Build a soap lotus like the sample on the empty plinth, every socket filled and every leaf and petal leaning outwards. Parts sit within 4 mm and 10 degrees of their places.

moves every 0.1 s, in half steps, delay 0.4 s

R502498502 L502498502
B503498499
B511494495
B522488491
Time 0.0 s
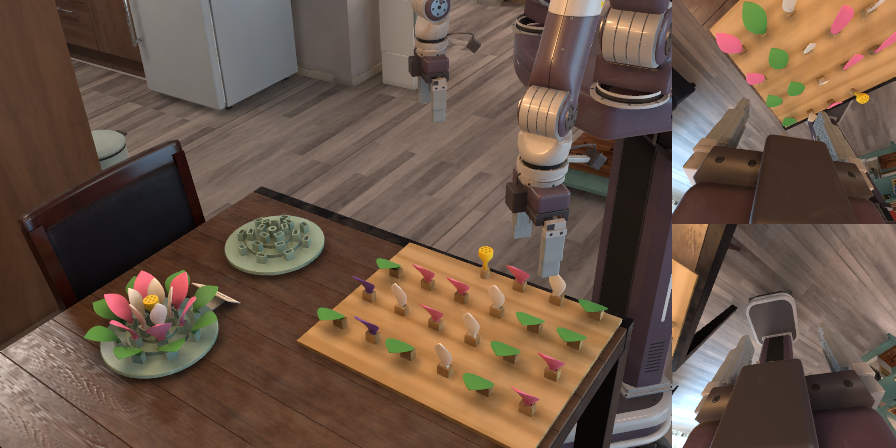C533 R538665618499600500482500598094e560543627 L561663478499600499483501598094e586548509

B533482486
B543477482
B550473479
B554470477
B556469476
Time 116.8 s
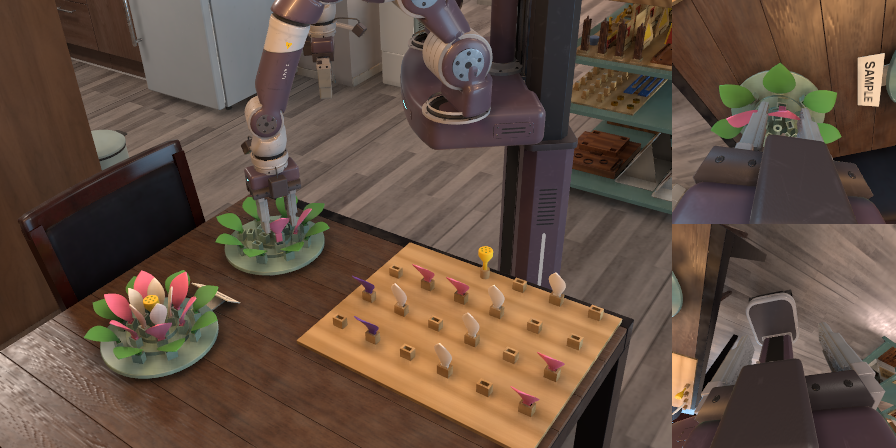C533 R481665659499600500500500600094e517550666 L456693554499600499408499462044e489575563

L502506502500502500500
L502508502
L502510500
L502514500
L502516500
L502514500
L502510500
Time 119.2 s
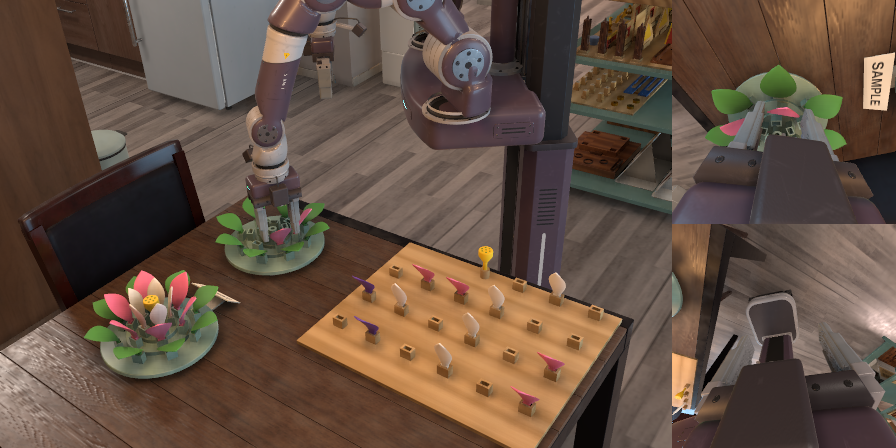C533 R481665659499600500500500600094e517550666 L456694554499600499407499463054e488576563

L586494406498524498500
L588500404498528498500
L590500404496530498500
L590500404496530498500
L588502404496530498500
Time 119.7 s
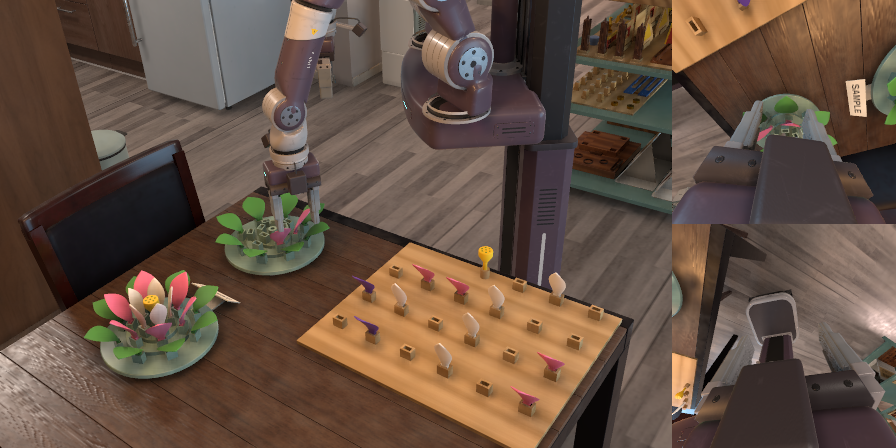C533 R481665659499600500500500600094e517550666 L470685538499600498404498473059e501567554

L588502404494530497500
L588500404494530497500
L588500402496530500500
L588500402496530500500
L590502404496530500500
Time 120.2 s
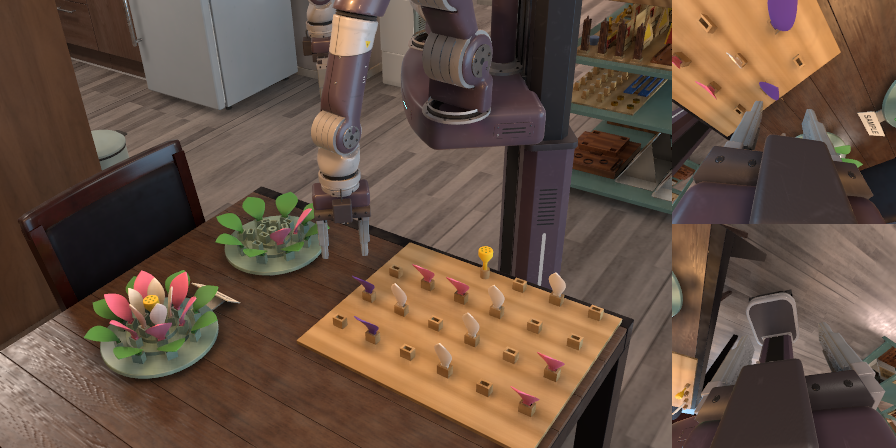C533 R481665659499600500500500600094e517550666 L495686509499600496400499503059e514566538

L588502404494530497500
L588502404494530497500
L588500404496528500500
L588500404496528500500
L588500402494530499500
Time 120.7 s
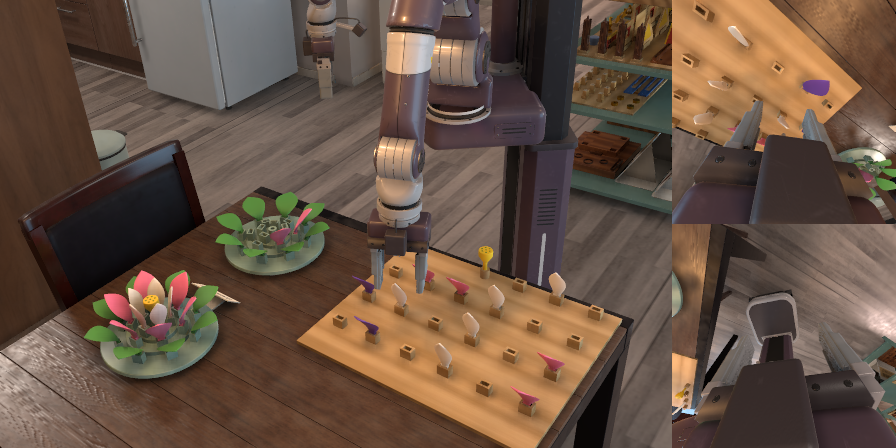C533 R481665659499600500500500600094e517550666 L518686483497600494405499530059e529570525

L588502402494530499500
L586502404496526500500
L581504409496520500500
L568512426496514500500
L549522447
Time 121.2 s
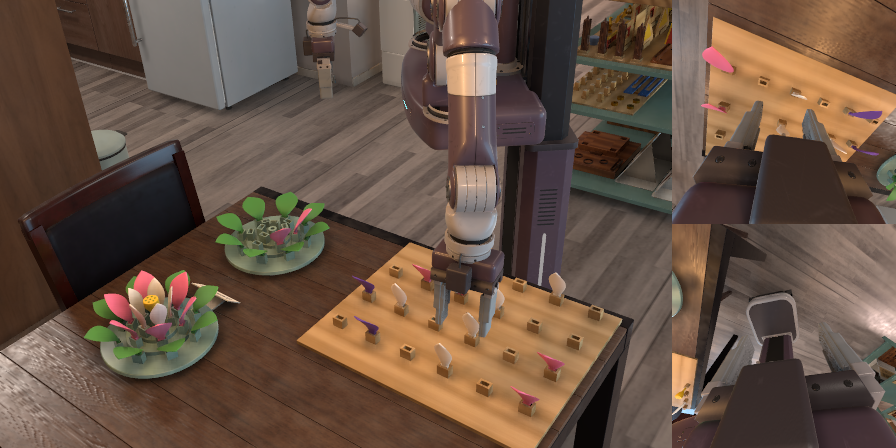C533 R481665659499600500500500600094e517550666 L540686457494600493416499554059e544579513

L527524470498502500500
L511522491
L502512500
hold
hold
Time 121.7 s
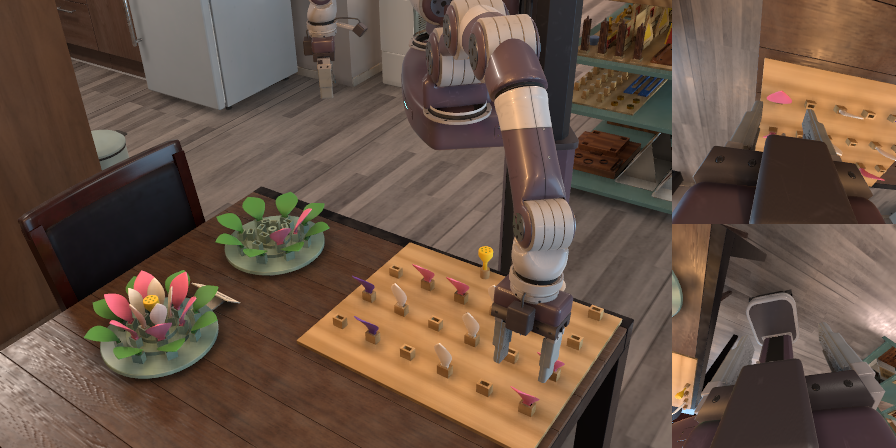C533 R481665659499600500500500600094e517550666 L553690443493599493421499561059e553593504

hold
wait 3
L498498504
hold
L500498502
hold
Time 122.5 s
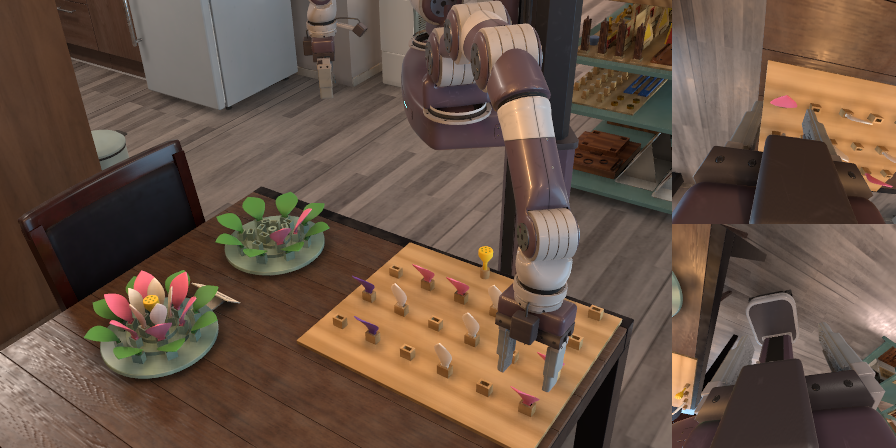C533 R481665659499600500500500600094e517550666 L553692443493599492421500561059e553595504

L500500502
L498510502498500500500
L498522502
L498532502
L498536502
L500534502
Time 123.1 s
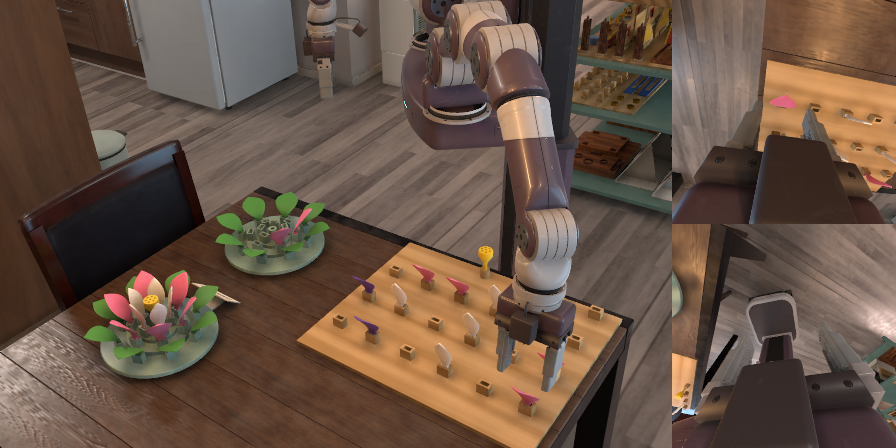C533 R481665659499600500500500600094e517550666 L553692443493599492421500561059e553595504

L500526502498500500500
L502514502
hold
hold
L500498502500500500460
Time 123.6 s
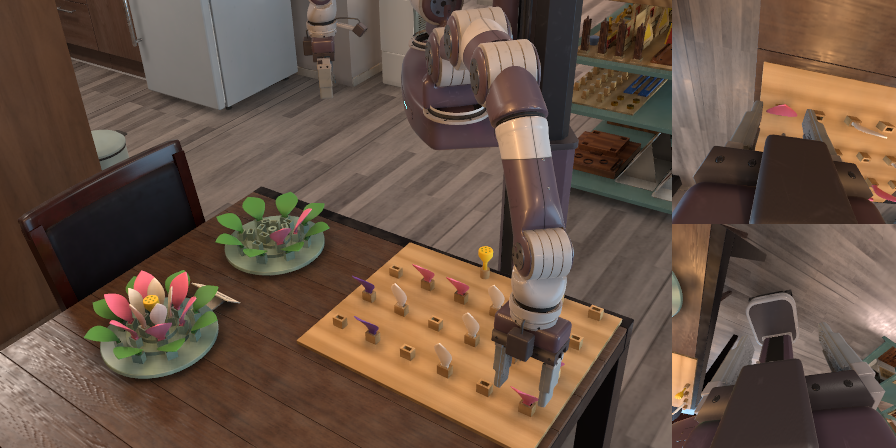C533 R481665659499600500500500600094e517550666 L553702443494599491421500561059e553601502

L500498502500500500460
L500498502500500500460
L500498502500500500490
L500498502500500500490
L500498502500500500490
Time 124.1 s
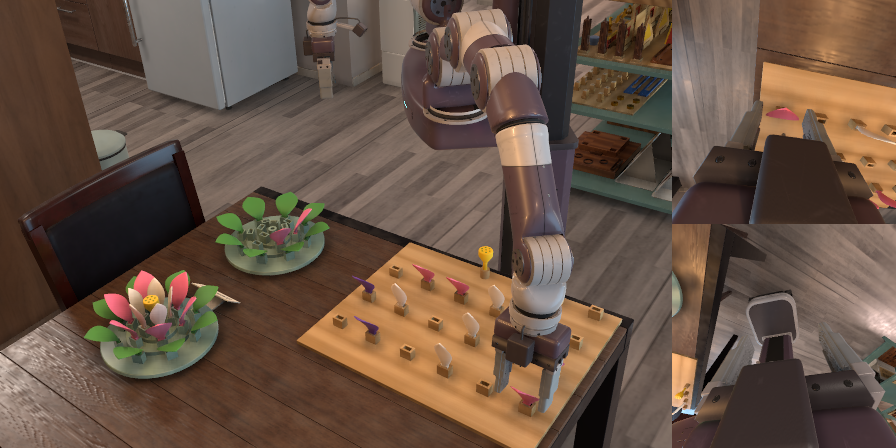C533 R481665659499600500500500600094e517550666 L553703443494599491421501561044e553602502

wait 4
L500482502
L500462502
L500438502
L497420506
L484406519
L466406535
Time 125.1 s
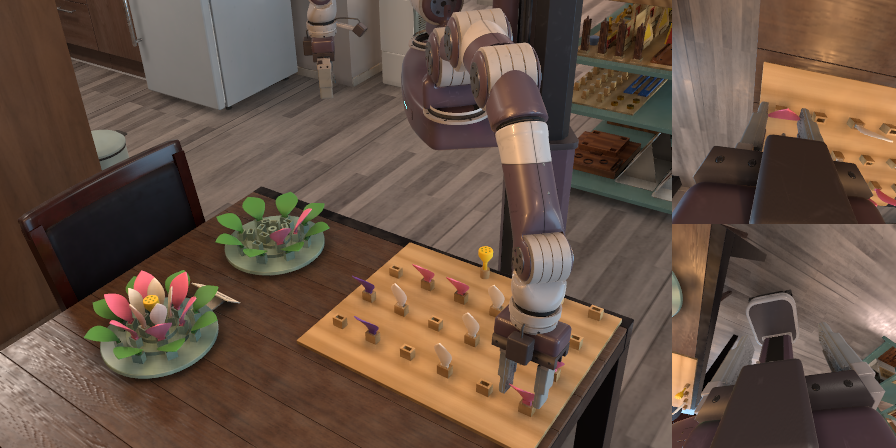C533 R481665659499600500500500600094e517550666 L553699443494599491421501561044e553599503

L440434560
L420466583
L411486592
L408492594
L410494594
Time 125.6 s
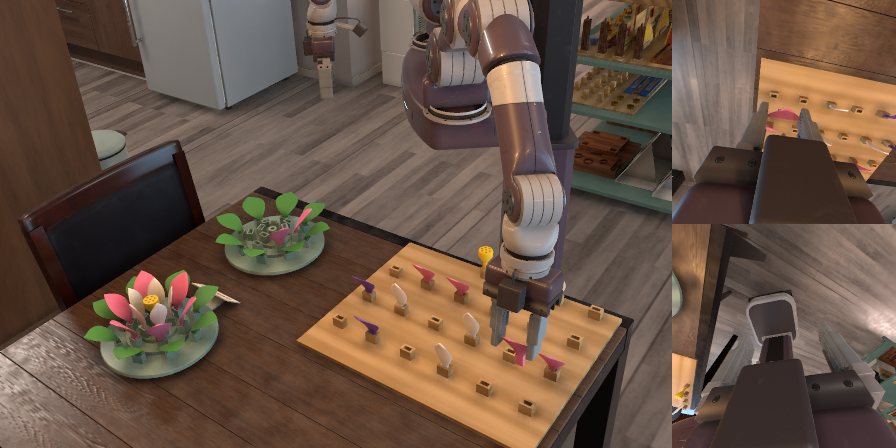C533 R481665659499600500500500600094e517550666 L546679450494599490421501561044e548580511

L410494594
L410494594
L410492594
L410492594
L410494594
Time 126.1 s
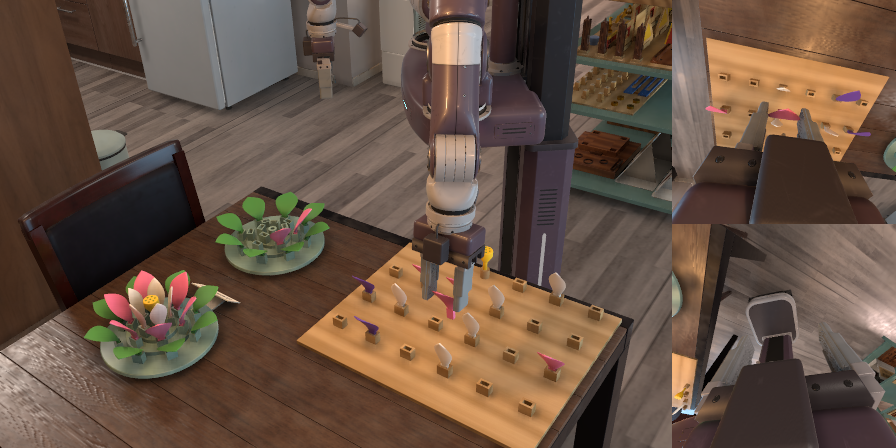C533 R481665659499600501500499600094e517550666 L520676476494599490421501561044e536567524

L411494592
L411494592
L411494592504500502500
L410494594
L410494594
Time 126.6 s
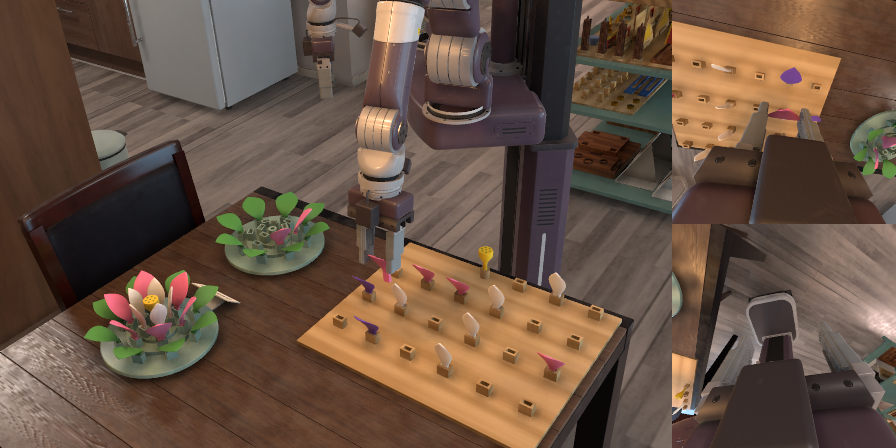C533 R481665659499600501500499600094e517550666 L499675497494599490421501561044e523561538

L410494594
L410494594
L411494592
L411494592
L411494592
